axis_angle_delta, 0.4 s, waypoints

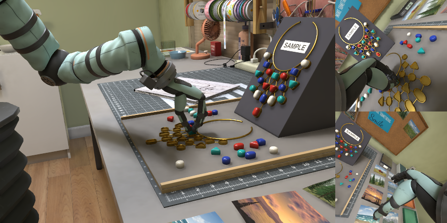R 464 55 326, 0 0 -100, 100 0 0, 81, tips 13 -10 103, 18 89 104, 3 90 105. L 451 287 31, 0 0 -100, -94 -34 0, 1, tips 12 -33 104, 18 -44 105, 3 -49 106. Camera 485 -395 286, -11 95 -30, 99 10 -7

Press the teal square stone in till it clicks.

right position: 0.0 0.0 0.0; rotation: -0.26 0.96 -0.12 0.1
left position: 0.0 0.1 0.2; rotation: 0.16 0.59 0.79 0.1; gripper: 2.2; thumb: 0.1 1.1 0.1; index: 0.0 -1.3 0.0; middle: 0.0 -0.8 -0.1
